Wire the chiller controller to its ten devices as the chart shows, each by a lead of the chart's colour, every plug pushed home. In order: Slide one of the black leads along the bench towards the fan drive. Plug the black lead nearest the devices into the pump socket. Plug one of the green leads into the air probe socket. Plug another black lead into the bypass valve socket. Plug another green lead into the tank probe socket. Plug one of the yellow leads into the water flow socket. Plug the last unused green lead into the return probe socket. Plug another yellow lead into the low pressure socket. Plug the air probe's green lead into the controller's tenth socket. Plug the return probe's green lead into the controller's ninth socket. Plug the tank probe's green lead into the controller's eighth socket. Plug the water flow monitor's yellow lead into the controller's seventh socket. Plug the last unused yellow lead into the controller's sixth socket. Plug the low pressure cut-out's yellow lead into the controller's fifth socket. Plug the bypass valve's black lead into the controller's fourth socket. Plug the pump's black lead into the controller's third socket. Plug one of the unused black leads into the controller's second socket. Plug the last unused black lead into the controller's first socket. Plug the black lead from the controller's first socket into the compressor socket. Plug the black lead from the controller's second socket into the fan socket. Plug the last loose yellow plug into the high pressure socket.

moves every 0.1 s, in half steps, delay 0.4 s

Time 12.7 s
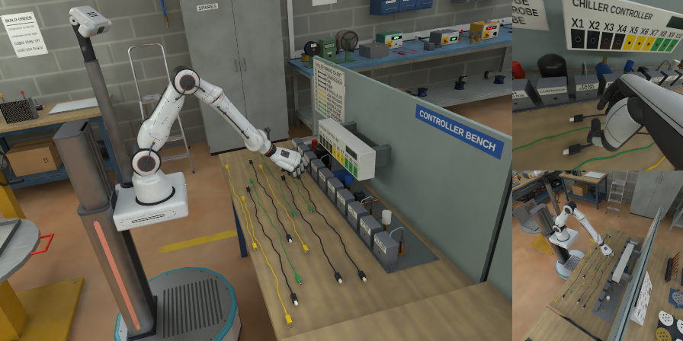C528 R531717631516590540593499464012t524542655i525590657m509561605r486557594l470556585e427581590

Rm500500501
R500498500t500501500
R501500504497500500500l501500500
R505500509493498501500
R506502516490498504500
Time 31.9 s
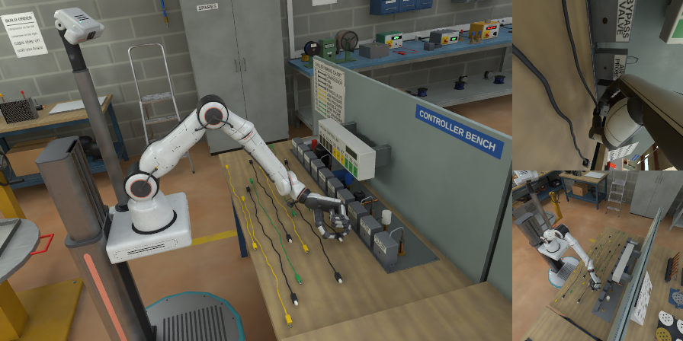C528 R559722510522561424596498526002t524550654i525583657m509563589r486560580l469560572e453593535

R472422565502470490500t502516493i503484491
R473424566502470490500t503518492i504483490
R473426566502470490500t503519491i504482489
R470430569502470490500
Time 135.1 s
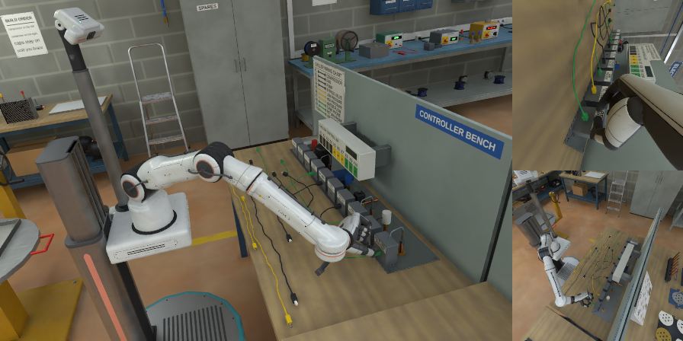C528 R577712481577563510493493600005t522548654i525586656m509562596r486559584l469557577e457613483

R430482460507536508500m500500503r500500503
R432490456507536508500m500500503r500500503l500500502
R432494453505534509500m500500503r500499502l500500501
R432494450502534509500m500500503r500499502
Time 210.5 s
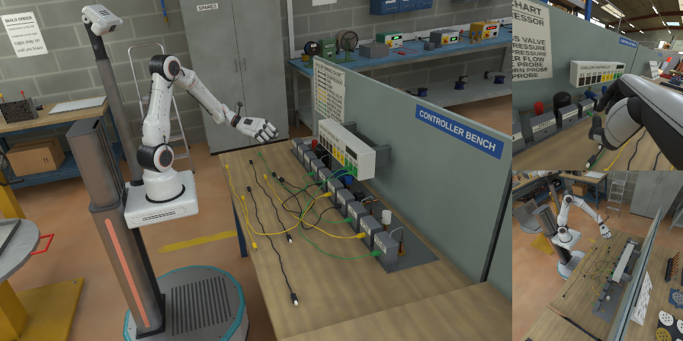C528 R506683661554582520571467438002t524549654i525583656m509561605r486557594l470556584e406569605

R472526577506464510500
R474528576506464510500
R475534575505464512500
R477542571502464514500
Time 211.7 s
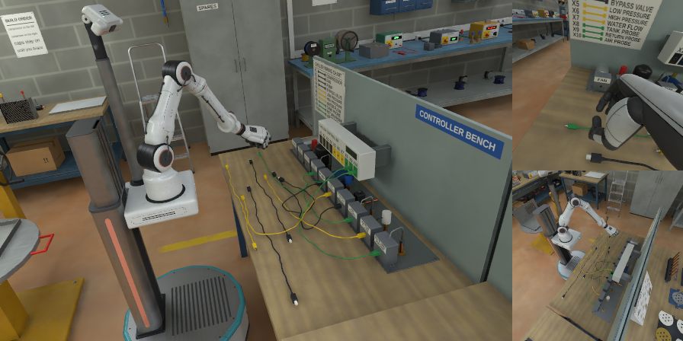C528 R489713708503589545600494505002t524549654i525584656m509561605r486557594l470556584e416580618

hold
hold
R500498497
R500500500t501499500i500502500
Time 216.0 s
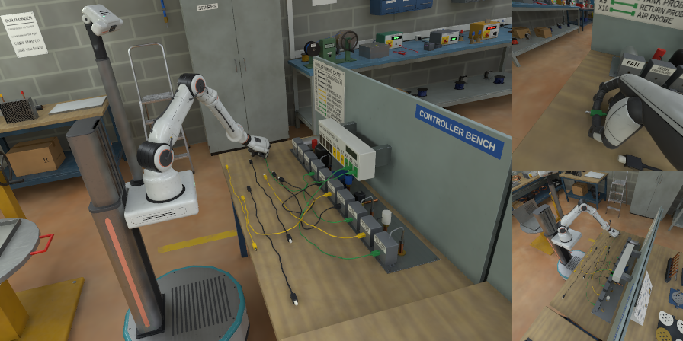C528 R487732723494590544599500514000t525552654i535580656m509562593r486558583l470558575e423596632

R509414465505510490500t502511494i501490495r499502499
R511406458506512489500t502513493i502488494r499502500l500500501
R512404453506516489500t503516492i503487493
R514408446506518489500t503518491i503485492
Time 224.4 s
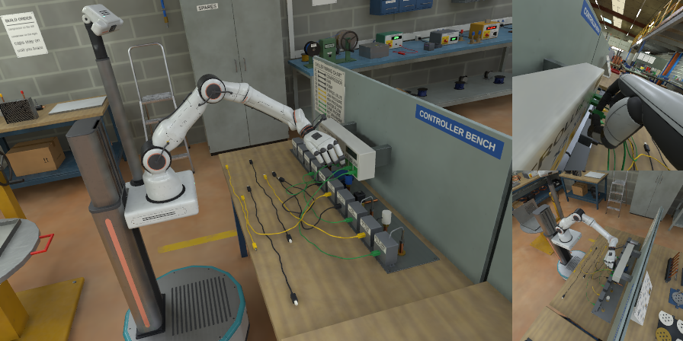C528 R575685574542587474524462411000t527552654i526582657m509564588r486562579l469560572e449592592

hold
hold
R500498500
R502498499t501509496
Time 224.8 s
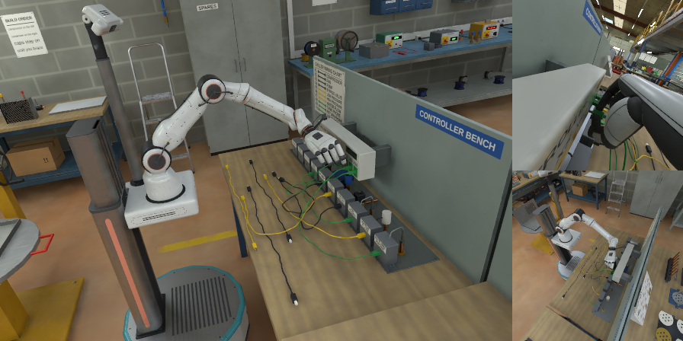C528 R576685575542587474524462411000t526552654i526582657m509564589r486562579l469560572e450592592

Rt502511495i502490496
R503498500t502513494i502488494
Rt503515493i503486493
Rt503517492i503484492
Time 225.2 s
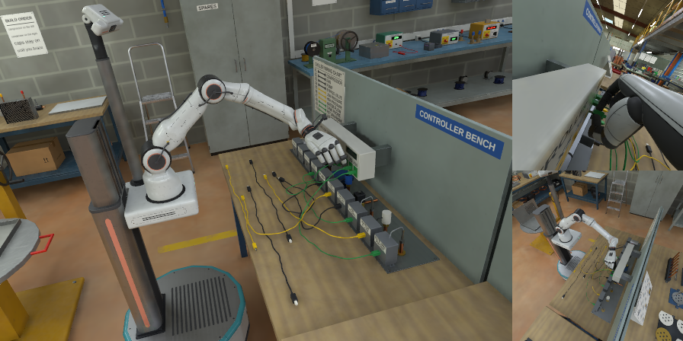C528 R576685575542587474524462411000t526552654i526582657m509564589r486562579l469560572e450592592

Rt504519490i504483490
Rt504520490i504482490
R500500500i503481490
R497498500i499481489
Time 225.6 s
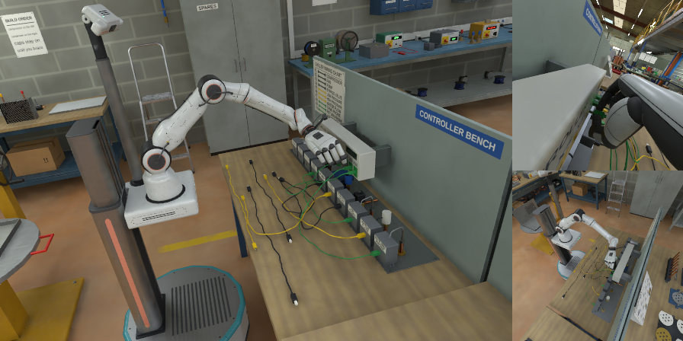C528 R576685575542587474524462411000t525552654i526582657m509564589r486562579l469560572e450592592

R490498498
R492496499t504517491i498482489
R495494504t504513494i498486493m500500499r499500499
R501496504t505509496i500490495m500500498r499501498l500500499
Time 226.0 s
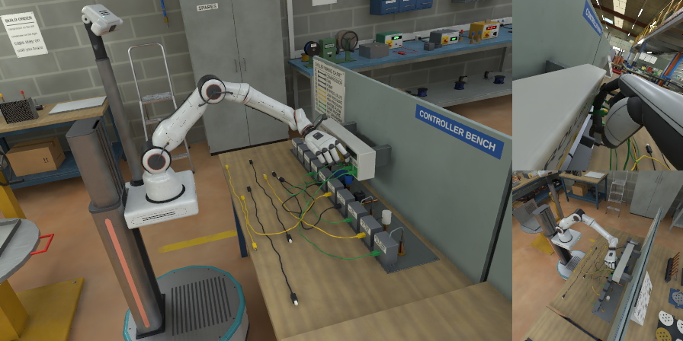C528 R576685575542587474524462411000t525553653i531582657m509564589r486562579l469560572e450592592

R504498502t504509496i501492497m500500499r500500499
R504498499i501492496l501500500
R502498499m500500501
hold
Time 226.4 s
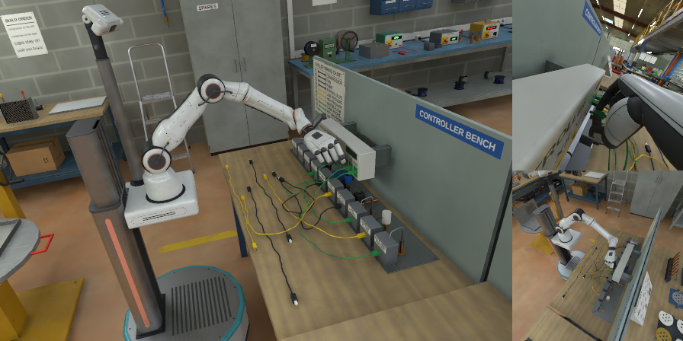C528 R575685575542587474524462411000t525552654i526582657m509564588r485562579l468560571e449592593

hold
hold
R502498499
R503498500
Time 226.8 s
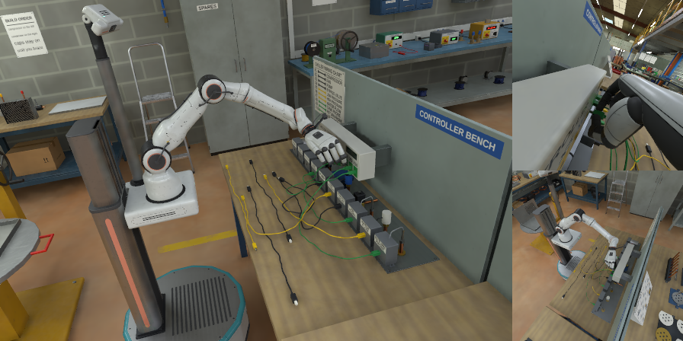C528 R576684575542587474524462411000t526552654i526582657m509564588r486562579l469560571e450592593

Rt502510495i502491496
Rt502512494i502489495r500500501l500500501
R502500499t502514493i502487493
Rt503516492i503485492
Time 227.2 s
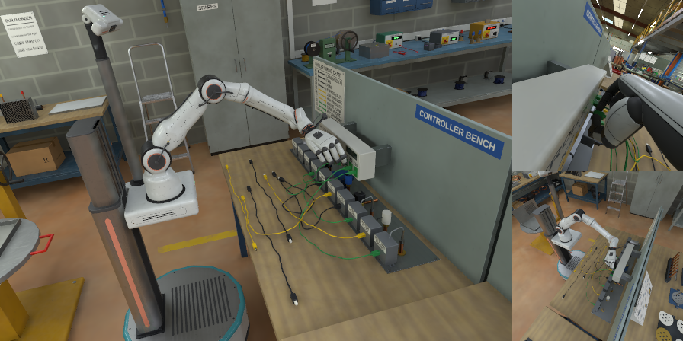C528 R576684575542587474524462411000t526552654i526582657m509564589r486562579l469560571e450593593

Rt503518491i503483491
Rt503520490i504482490
R499500498
R499500496
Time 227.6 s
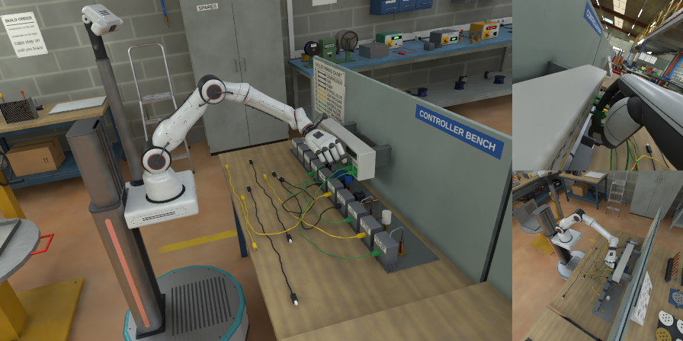C528 R576684575542587474524462411000t526552654i526582656m509564589r486562580l468560572e450593593

Ri499480488
R502500496
hold
hold
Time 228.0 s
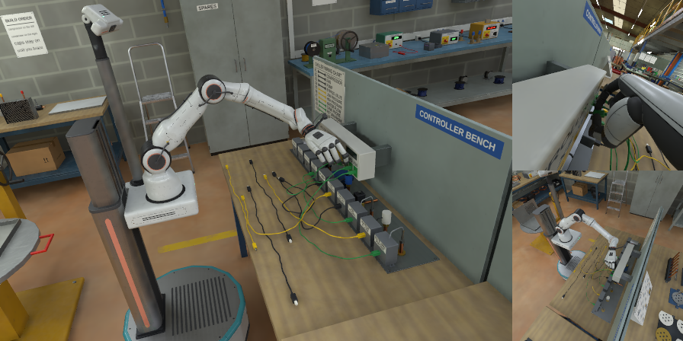C528 R576684575542587474524462411000t526554653i531582657m509564589r486562580l468560572e450592592

R507498505498498501500t505519489i493481488
hold
hold
hold
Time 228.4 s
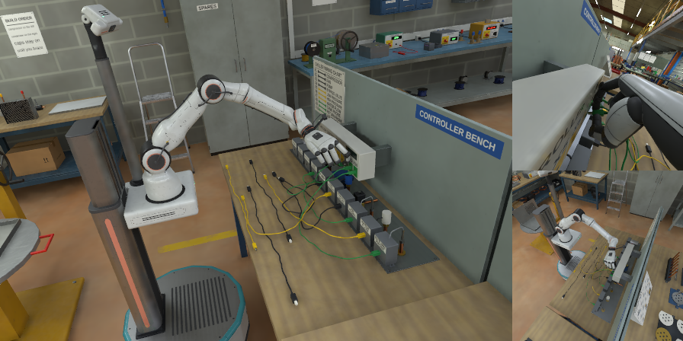C528 R575685574543587474522462410000t525553654i537580656m509564589r486562580l468560572e450592592

Rt507519490i500481489
R497498497
R492498494502502499500
R488500492t504515493i502486493r499500499l501500499
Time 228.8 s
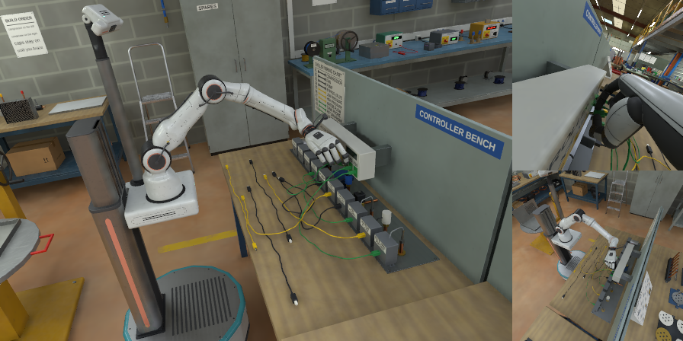C528 R576685575543587474523462411000t525553653i529582657m509564589r486562580l468560572e450593593

R493502495500500500500t502511495i501491496m500500498r499501498
R500504500498498501500t501509496i501492496m500500499
R503502500r500500499
R503500500m500500501r500499500l501500501
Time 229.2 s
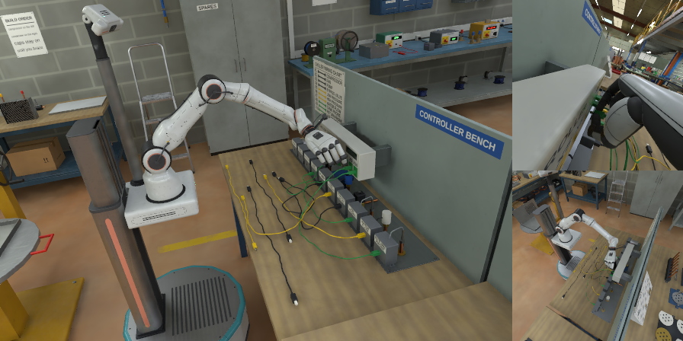C528 R575685574543587474523462410000t528552654i526582656m509564589r486562580l468560572e450592592

R504498499
hold
hold
hold
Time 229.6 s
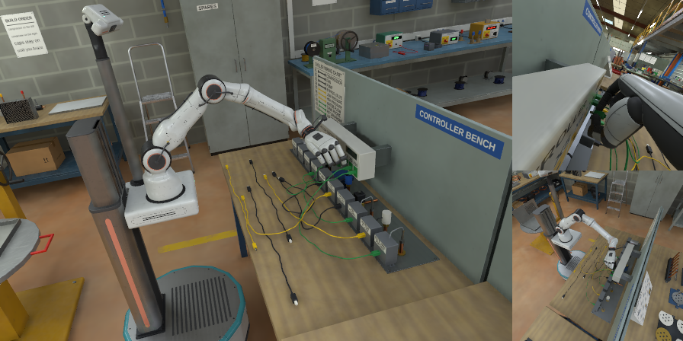C528 R576685574542587474524461411000t528552654i526582657m509564588r485562578l468560571e450593592

hold
R501498502500504500500
R504498505500508500500
R508496506500510500500
R511496506500512500500t501511495i502489495m500500501
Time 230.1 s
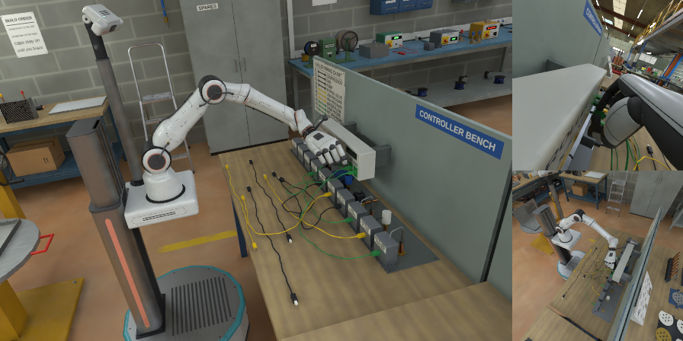C528 R576685574542587474524461411000t528552654i526582657m509564588r486561579l469560572e450593592

R512498505500510500500t501513494i502488494
R511498504t499515493i503485492
R511496504t500517492i503483491
R513498502502500499500t501518490i504481489
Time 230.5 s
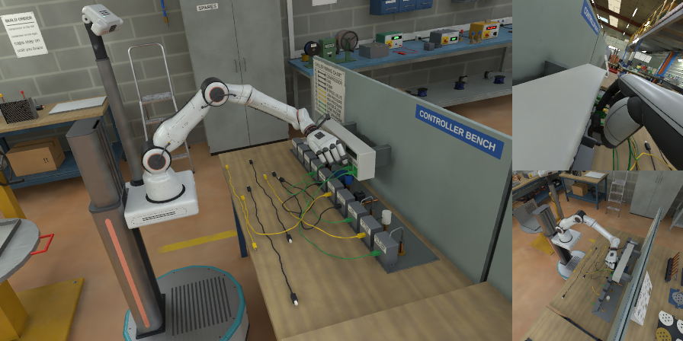C528 R578685575540587471517461409000t527552654i526582657m509564588r486561579l469560572e453597594

Rt502519490i504480488
Rt504519490
R508498503
hold
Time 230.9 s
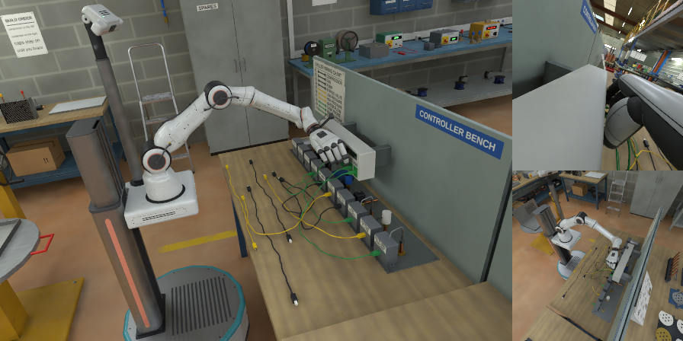C528 R579685576539587470515462409000t523553654i525582657m509565589r486561579l469560572e455600595

hold
hold
hold
R512494508
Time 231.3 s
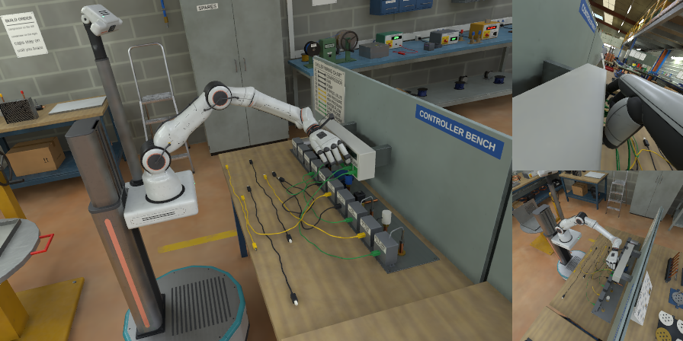C528 R579686575540587470514462409000t524553653i530582656m509565589r486561579l469560572e455600595

R511494509
R509492511
R508492512
R508492512
R511492512
R513492512
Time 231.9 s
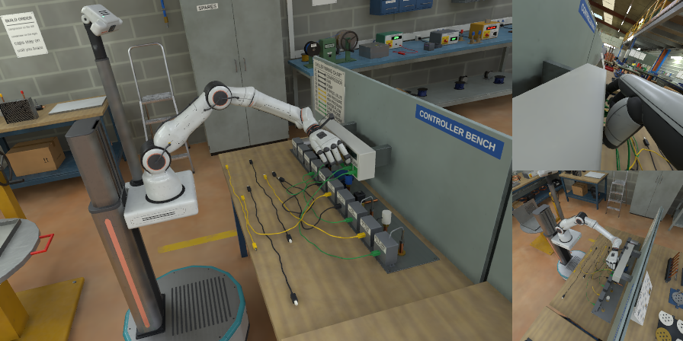C528 R579686575540587470514462409000t524553653i530582656m509565589r486561579l469560572e455600595

R516492512
hold
R516492512
hold
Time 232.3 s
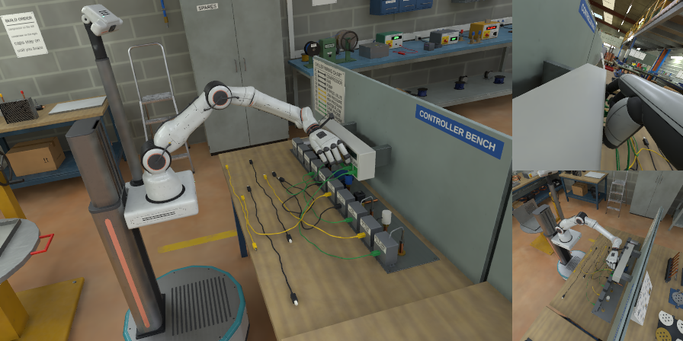C528 R579686575539587470514462408000t523554653i530582656m509565589r486561579l469560572e455600595

hold
hold
hold
R512492511
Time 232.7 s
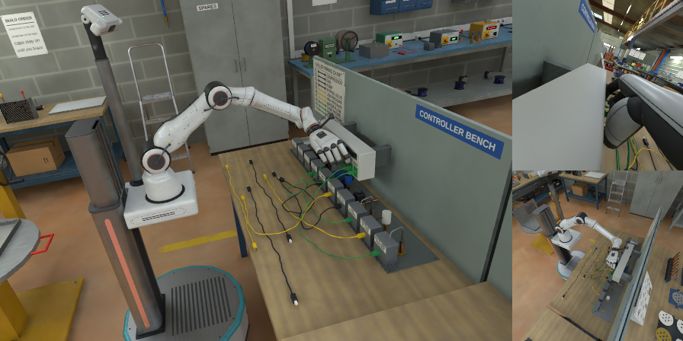C528 R579686575539587470514462408000t523554653i530582656m509565589r486561579l469560572e455600595

R509492511
R505492509
R499492508
R497492508
R495494507
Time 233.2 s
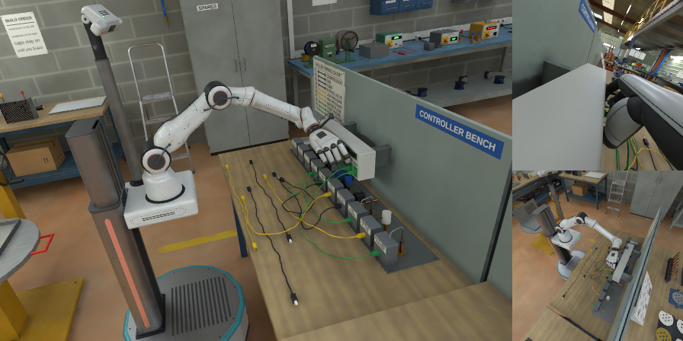C528 R579685575539587470514462408000t523554653i530582657m509565589r486561579l469560572e455600595

R497494505
R497496505
hold
hold
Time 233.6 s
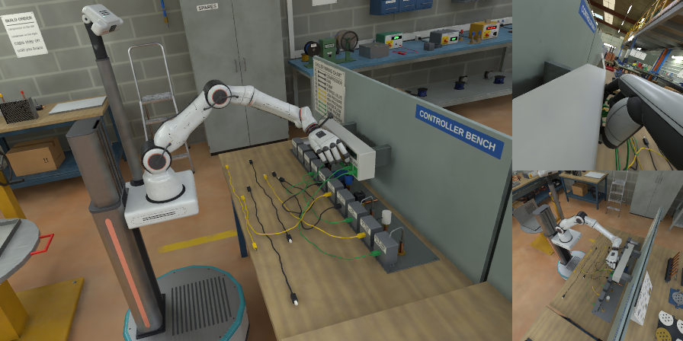C528 R578685577540587470514462409000t524554653i531582657m509565589r486561579l469560572e454598595

hold
hold
hold
hold
hold
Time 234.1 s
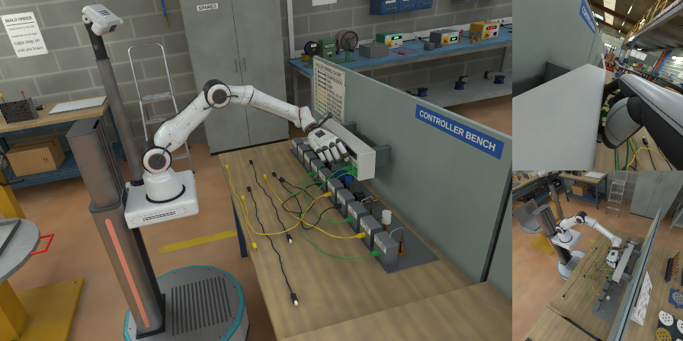C528 R578685577540587470515462409000t524553653i531582657m509565589r486561579l469560572e454598595

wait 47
R489498496
R481498493
R476498491501496492500t503517492i498482490
R478500490504490483500t503513494i498486492m500500499r500501499
R481500487506486476500t503509496i500489495m500500498l500500499
R484500488508484472500m500500499
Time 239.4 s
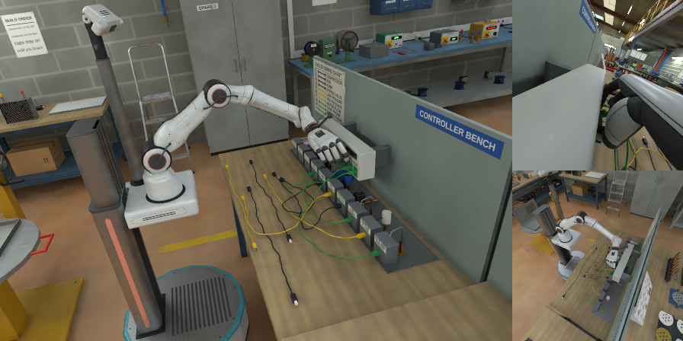C528 R577685577540587470515462409000t524553653i531582657m509565589r486561579l469560572e453597595

R484502488509484471500t502512494i502487493l501500500
R484502488509484471500t503514493i503485492m500500501r500500501
R486502491509486474500t503516492i503483491
R488502492507488478500t503518491i503481490
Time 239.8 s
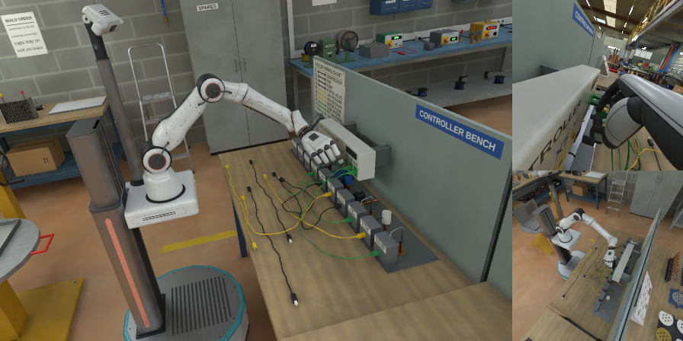C528 R573685575554581476517462409000t523553654i526582657m509565588r486562578l468560571e446588592

R492500494505492485500t504520490i502480488l500500501
R493500495502496490500t503517492i502483490r499500499
Rt503512494i502487493m500500499r499501498l500500499
Rt503509496i502489495
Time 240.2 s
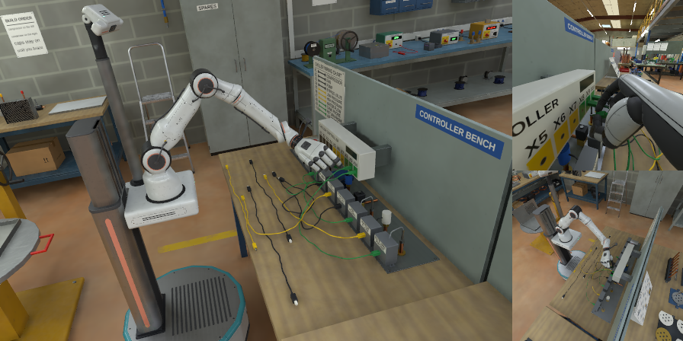C528 R572685574571569488520464409000t523553654i527582657m509565588r486562579l469560571e443584589

Rr500500499l501500500
Rm500500501r500499501
hold
hold
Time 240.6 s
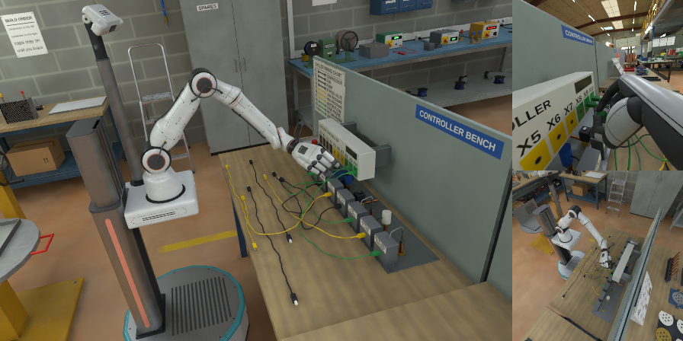C528 R571685573576565491520464409000t523552654i526582657m509565588r485562578l468560571e443584588

R489498496
R476496494
R460494490
R444494488
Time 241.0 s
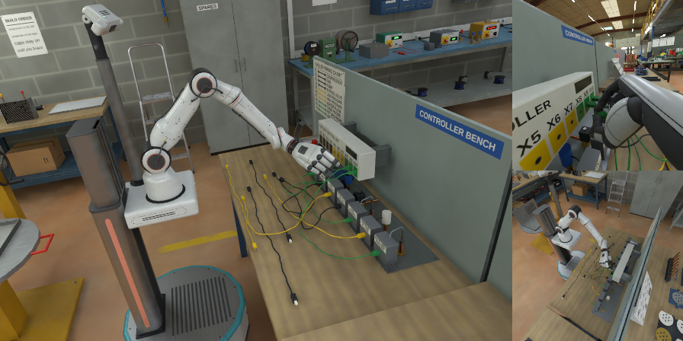C528 R571685573576565491520464409000t523552655i527581657m509565588r485561579l468560571e443584588

R436494487500498500500t502511495i501489494
R433496490500496503500t502513494i501487493
R427498505501494507500t503515493i502485492
R421500519501490510500t503517491i503483490
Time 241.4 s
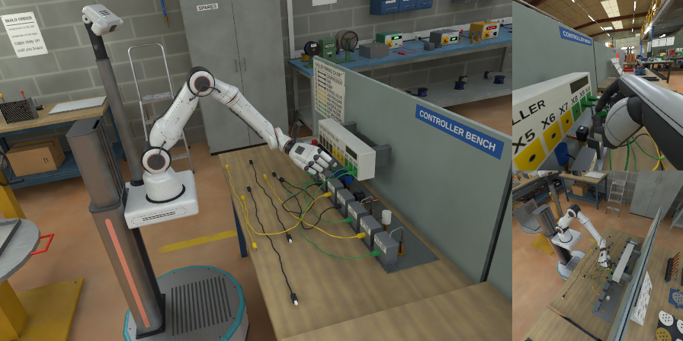C528 R565684572576565491520464409000t523552655i527581657m509565589r485561579l468560572e439580587

R414502532501484513500t504519490i504481489
R409506539502482514500t504521489i504479487
R406506545502480514500
R406508545500478516500
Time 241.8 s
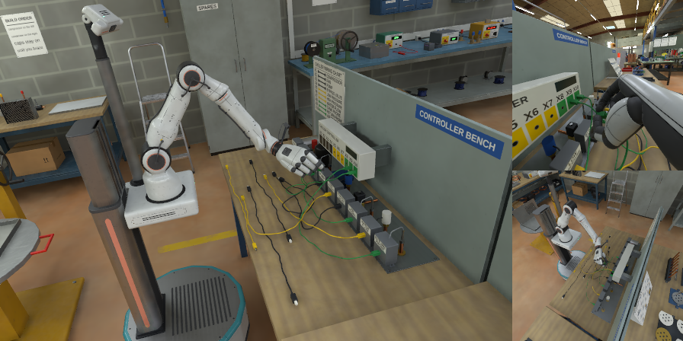C528 R550684572574567494525465410000t523552655i526581657m509565589r485561579l468560572e428573586

R408506546501476513500
R413506549501474513500
R429508565503472513500
R451510580503472513500
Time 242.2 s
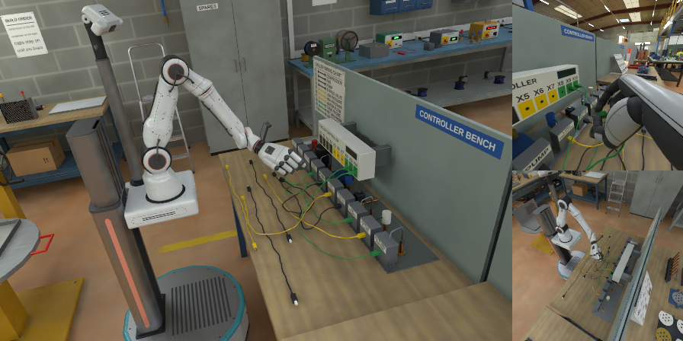C528 R530685582568574504540468414000t523553654i528581657m509565589r485561579l468560572e413566584

R465508591504470510500
R469508596502470509500
R468506597502468509500
R466504598504468507500
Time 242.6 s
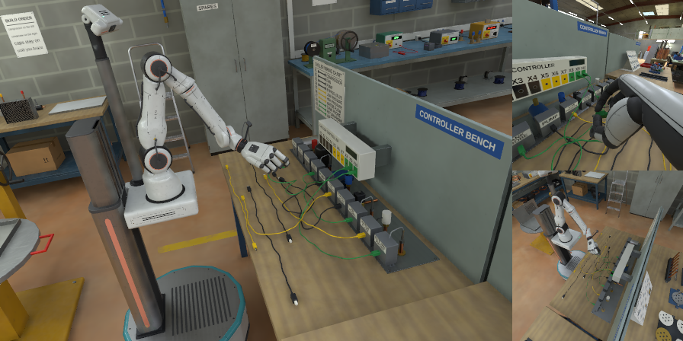C528 R513687595560579516557472423000t523553654i528581657m509565589r485561579l468560572e402562581

R462504594504470507500
R461506595502470509500
R469504599502470509500
R476504600504470507500
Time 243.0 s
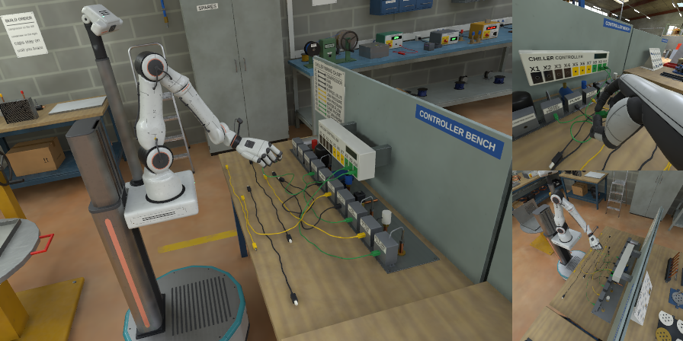C528 R506689617550582528574476437000t523553654i528581657m509565589r485561579l468560572e399562582

R479504603504470507500
R479506601502472506500
R480504602502474506500
R480504602502474506500
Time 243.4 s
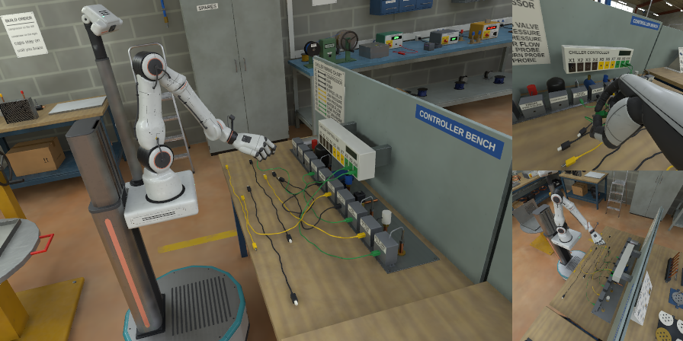C528 R498691638539584538586481453000t523553654i528581657m509565589r485561579l468560572e398562585

R480508602502474506500
R482514601502476506500
R488520601501478507500
R491526599500478506500
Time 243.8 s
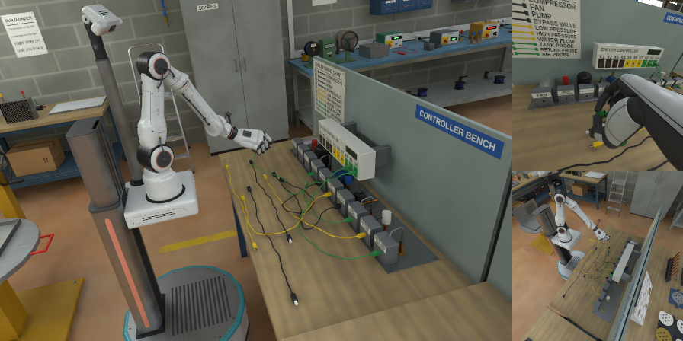C528 R493692661528585545594485471000t523553654i528581657m509565589r485561579l468560572e401564591

R491534599500478506500
R494540596500480506500
R496542596500482506500
R495544592500482506500
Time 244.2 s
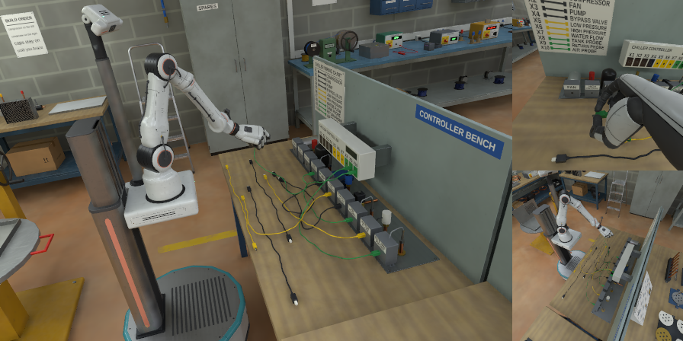C528 R489697683516586548599489487000t523553654i528581657m509565589r485561579l468560572e407568602

R493554580498482504500
R493562562497486505500
R493562543497490505500
R494556529497492505500
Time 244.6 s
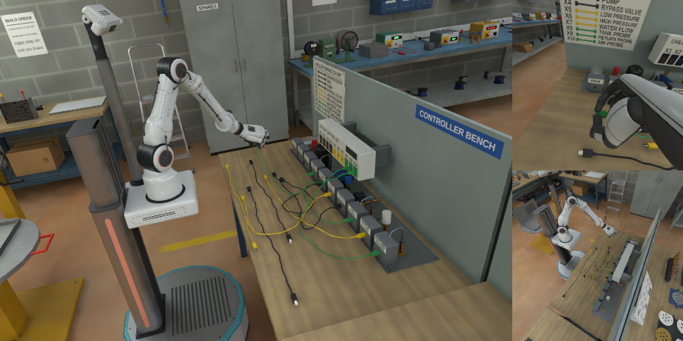C528 R488707704505588548600493501000t523553654i529581657m509565589r485561579l468560572e414577615

R495544518498494504500
R498532513
R498524510
R498522510t504519490i501481488
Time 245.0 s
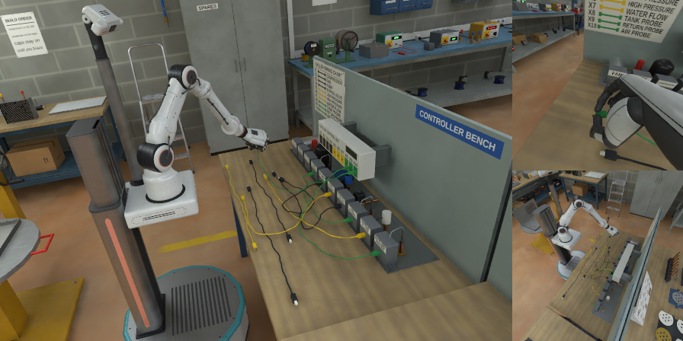C528 R486721716496590544599498512000t523553654i529581657m509565589r485561579l468560572e419587625

R498520507t503515493i500485491m500500499r500501499
R498516504500500500500t502510495i499489494m500500498r500501498l500500499
R498506501t503510496i500490495m500500499r500500499
Rt503512495i502488494l501500500
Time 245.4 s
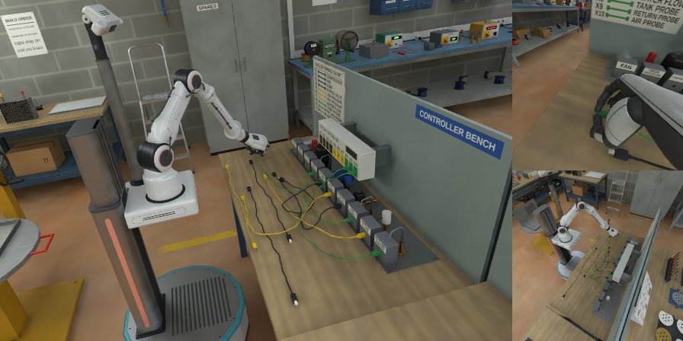C528 R485728720494590544599500513000t523553654i529581657m509565589r485561579l468560572e421592629

Rt504515494i503486492m500500501r500500501l501500501
Rt504517493i503484491
R499498498t504519492i503482490
hold
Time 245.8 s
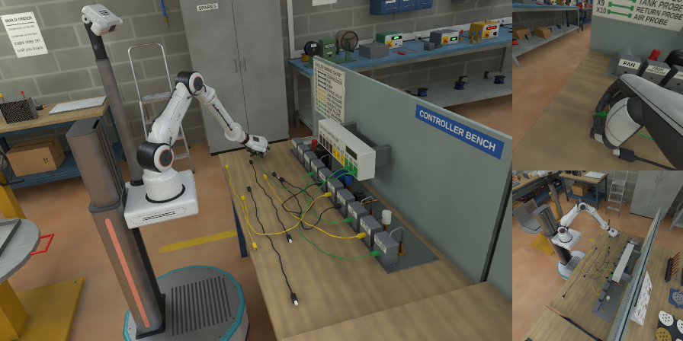C528 R485730720494590544599500513000t523552654i526581657m509565587r486562578l468560571e422593630

hold
Rt504519491m500499501
R499498498
hold
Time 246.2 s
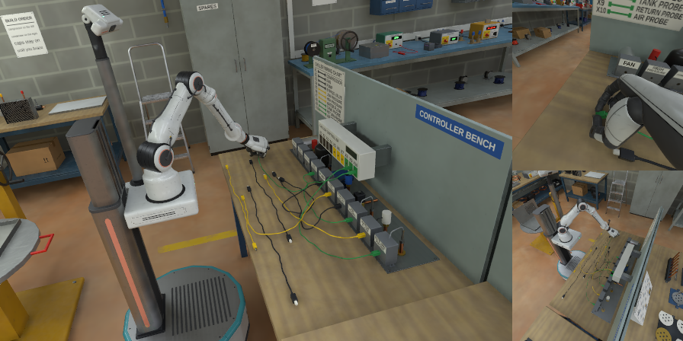C528 R485730721494590544599500514000t523552655i525581657m509565588r486562579l468560572e422593630

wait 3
Rt504516492i503485491m500500502r500499502l501499502
Rt502505496i501495495m500499507r500500505l502497504
Rt502495500i500505498m500499508r500496511l502495508
Rt502492501i499508499m500498512r500496511l501497510
Rt501491502i499509501m500500505r500497509l500499508
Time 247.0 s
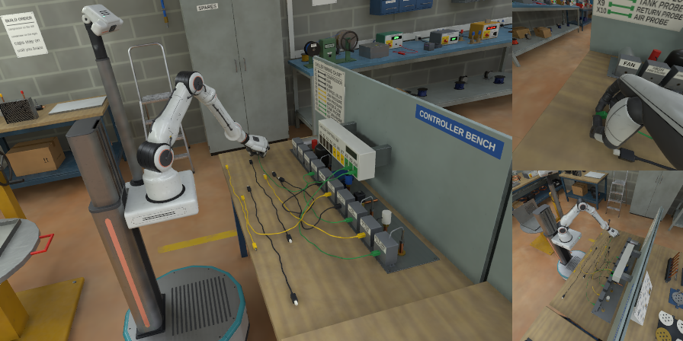C528 R485730721494590544599500514000t523552655i526581657m509564589r486562579l468560572e422593630

Rt500494500i499505501m500500503r500499504
Rt500498499i500501500m499500503r500500502
Ri500499500m499500505l501500501
Rt500501500m500500503
